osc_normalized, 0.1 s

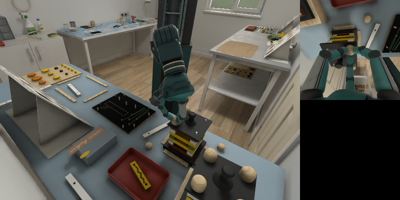R 504 83 160, -4 12 -99, -88 -48 -2, 16, tips 0 -16 153, 15 8 153, -14 8 154. Base. Camera 900 75 501, -80 -17 -58, -23 97 3

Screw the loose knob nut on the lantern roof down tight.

[-0.004, -0.002, 0.009, 0.006, -0.025, 0.256, 0.98, 0.000, 0.000, 0.000, 0.000, 0.000, 0.000, 0.000, 0.000, 0.000, 0.000, 0.000, 0.000]
